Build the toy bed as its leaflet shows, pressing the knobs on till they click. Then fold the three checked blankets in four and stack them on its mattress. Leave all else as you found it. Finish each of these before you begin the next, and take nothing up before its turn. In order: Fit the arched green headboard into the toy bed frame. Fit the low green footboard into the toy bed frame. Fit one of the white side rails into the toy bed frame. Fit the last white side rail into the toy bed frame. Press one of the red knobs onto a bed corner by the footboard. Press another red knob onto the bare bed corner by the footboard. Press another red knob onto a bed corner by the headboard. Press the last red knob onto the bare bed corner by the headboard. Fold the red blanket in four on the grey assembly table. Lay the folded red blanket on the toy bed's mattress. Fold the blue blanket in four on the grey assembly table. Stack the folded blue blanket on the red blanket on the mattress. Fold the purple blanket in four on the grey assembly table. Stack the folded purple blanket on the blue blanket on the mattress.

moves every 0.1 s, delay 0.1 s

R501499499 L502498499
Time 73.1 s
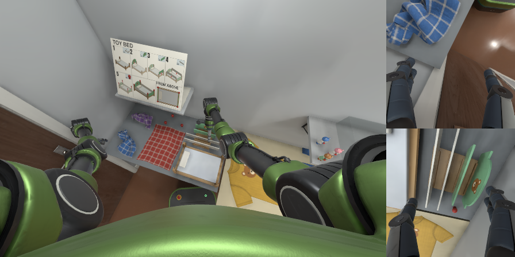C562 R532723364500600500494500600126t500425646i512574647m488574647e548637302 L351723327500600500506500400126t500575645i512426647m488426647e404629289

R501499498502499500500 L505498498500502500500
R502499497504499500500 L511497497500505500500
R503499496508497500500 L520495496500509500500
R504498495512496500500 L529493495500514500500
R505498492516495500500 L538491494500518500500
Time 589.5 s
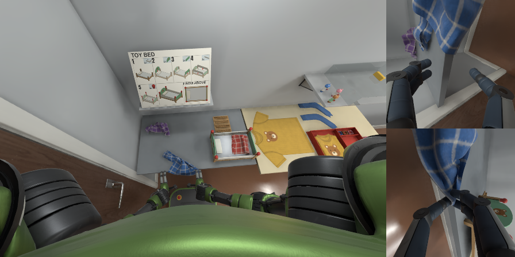C563 R506764294491557582500418557000t500497646i512508647m488509648e568656240 L446766287483558580512582444073t500546646i512456647m488456647e419651213

L512506515500506500500
L514507519500508500500
L515507523500508500500
L513505526500507500500
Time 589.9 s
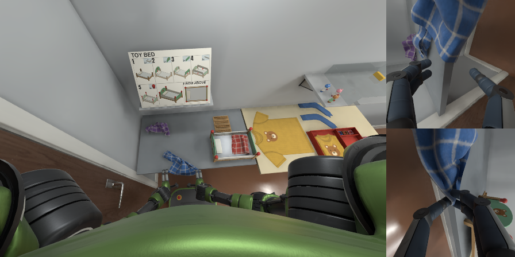C563 R506764295491557582500418557000t500497646i512508647m488509648e568656240 L450767291488557581509582443073t500546646i512456647m488456647e424652215

L510503529500506500500
L506499527
L503496523
L501493515500501500500
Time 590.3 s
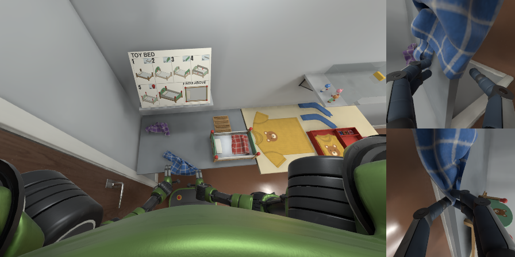C563 R506764294491557582500418557000t500497646i512508647m488509648e568656240 L453769300494557582505582443073t500546646i512456647m488456647e430654218

L500491508
L500493503
hold
L500498500
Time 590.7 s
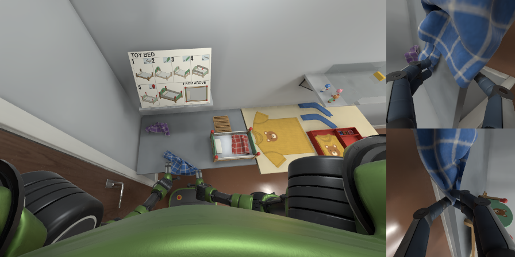C563 R506764294491557582500418557000t500497646i512508647m488509648e568656240 L453766303494558582504582443073t500546646i512456647m488456647e432654218

hold
hold
L500499497i500504500m500504500
L500499493t500501500i500512500m500512500
L501499490
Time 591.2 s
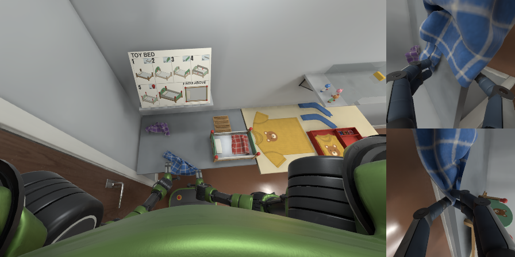C563 R506764294491557582500418557000t500497646i512508647m488509648e568656240 L453766303494558582504582443072t500546646i512457647m488457647e432654217

L501500489i500512500m500512500
L501500489i500512500m500512500
L501500489t500496499i500502499m500502499
L501500489t500497500i500503500m500503500
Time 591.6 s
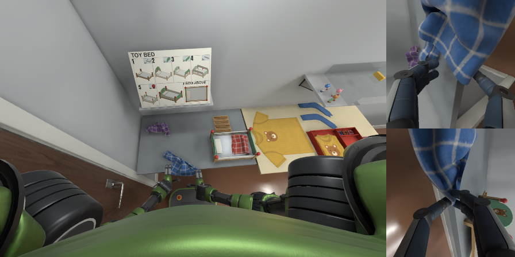C563 R506764294491557582500418557000t500497646i512508647m488509648e568656240 L453766300494557582504582443058t500547646i512472647m488472647e430653216

L501499490t500489500i500504500m500504500
L501498491t500488500
L501496492t500488500
L500495492t500488500
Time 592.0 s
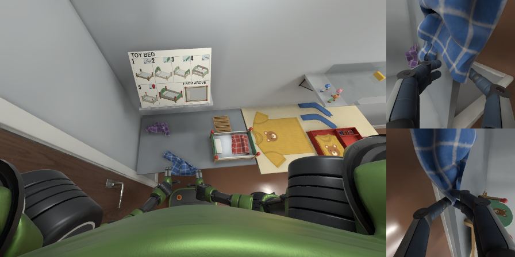C563 R506764294491557582500418557000t500497646i512508647m488509648e568656240 L454766297494558582504582443044t500536646i512475647m488475647e427653215

L500495493t500497499i500504499m500504499
L500496493t500493498i500509498m500509498
L501496495t500498500i500501500m500501500
L501496496t500494500i500502500m500502500
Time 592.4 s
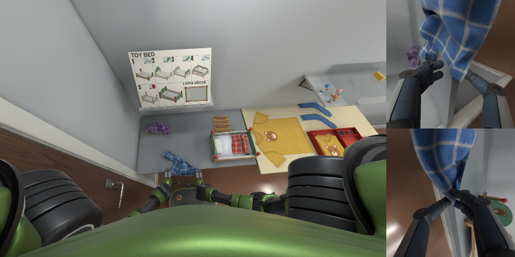C563 R506764294491557582500418557000t500497646i512508647m488509648e568656240 L454764295494558582504582443030t500528644i512481646m488481646e425652214

L501496497t500498501i500495501m500495501
hold
hold
hold
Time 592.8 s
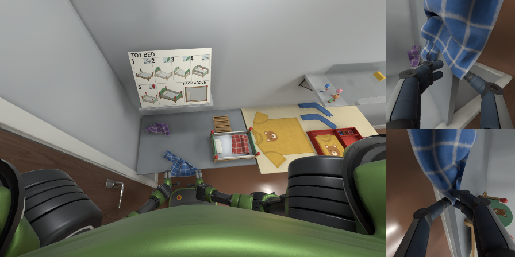C563 R506764294491557582500418557000t500497646i512508647m488509648e568656240 L454763294494558582504582443030t500525645i512477646m488478646e423652214

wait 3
L500501499t500495500i500505500m500505500
L500502498
L500503497i500505500
L500503497t500495500i500505500m500505500
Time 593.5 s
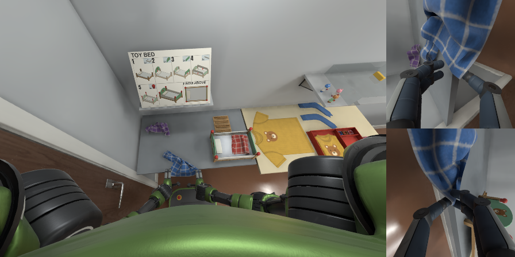C563 R506764294491557582500418557000t500497646i512508647m488509648e568656240 L454764294494558582504582443024t500521645i512480647m488480647e423652214

L500504497t500495500i500505500m500505500
L500504497i500505500m500505500
L501504497t500495500i500505500m500505500
L501503497t500495500i500505500m500505500
